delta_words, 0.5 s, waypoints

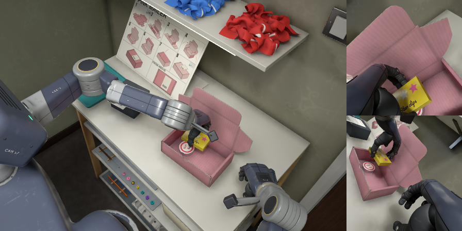R 237 769 407, -1 98 20, 2 -20 98, 32, tips 15 23 124, 24 70 126, 6 70 125, -10 40 67, -22 39 59. L 113 799 597, 0 100 1, -59 1 -81, 50, tips 15 -13 125, 24 -78 125, 6 -78 126, -10 -43 56, -22 -41 51. Base. Camera 925, 3 76 65, 100 -4 0

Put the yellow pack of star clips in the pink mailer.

R left 1 away 1 tipaway 0 close 1t500500500i500500500m501500500r500500501l500500500 L right 38 down 25 near 20 cw 5 close 15t500488499i499506500m500506499r500500500l501501501 B500500500
